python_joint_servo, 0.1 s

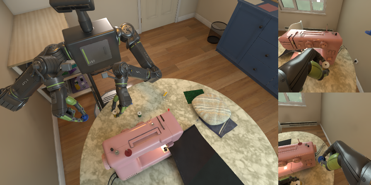R joints 90 43 -53 114 61 -105 102, 509 -163 387, 28 41 -87, 81 -58 -1, 3, tips 15 34 125, 15 61 126, 7 44 65, -10 42 57, -22 42 52. L joints 53 15 -46 121 26 -97 93, 477 -35 249, 16 -61 -77, -96 -27 2, 11, tips 14 -29 124, 15 -65 125, 6 -45 63, -10 -43 56, -22 -42 51. Torso joints 357. Base. Camera 833 -36 884, -53 21 -82, 42 90 -5
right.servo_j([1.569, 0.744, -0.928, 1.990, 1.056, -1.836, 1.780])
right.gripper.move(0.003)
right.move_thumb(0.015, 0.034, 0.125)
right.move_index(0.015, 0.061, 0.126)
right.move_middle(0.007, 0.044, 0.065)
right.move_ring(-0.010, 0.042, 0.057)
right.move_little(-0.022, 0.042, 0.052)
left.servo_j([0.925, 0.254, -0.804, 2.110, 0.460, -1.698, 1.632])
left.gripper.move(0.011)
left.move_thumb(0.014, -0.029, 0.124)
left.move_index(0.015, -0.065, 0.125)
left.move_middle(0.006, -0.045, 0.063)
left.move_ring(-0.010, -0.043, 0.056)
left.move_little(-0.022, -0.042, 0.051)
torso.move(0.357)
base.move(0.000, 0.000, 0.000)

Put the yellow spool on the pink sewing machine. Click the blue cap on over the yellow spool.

right.servo_j([1.575, 0.762, -0.956, 1.923, 1.060, -1.731, 1.724])
right.gripper.move(0.000)
right.move_thumb(0.015, 0.042, 0.122)
right.move_index(0.017, 0.052, 0.124)
right.move_middle(0.006, 0.044, 0.065)
right.move_ring(-0.011, 0.042, 0.057)
right.move_little(-0.021, 0.042, 0.052)
left.servo_j([1.012, 0.273, -0.693, 2.003, 0.634, -1.640, 1.504])
left.gripper.move(0.000)
left.move_thumb(0.015, -0.048, 0.118)
left.move_index(0.018, -0.046, 0.118)
left.move_middle(0.006, -0.045, 0.062)
left.move_little(-0.021, -0.041, 0.052)
